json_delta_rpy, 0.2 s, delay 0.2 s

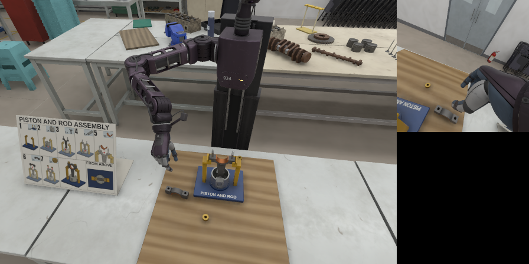R 579 -118 209, 0 34 -94, 100 0 0, 21, tips 13 16 104, 13 63 105, 6 37 62, -9 34 56, -18 33 50. Base. Camera 998 111 789, -70 -23 -68, -30 95 0

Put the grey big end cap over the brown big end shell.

{"arm": {"position": {"x": -0.4, "y": 0.6, "z": -12.6}, "grip": 0.27}}
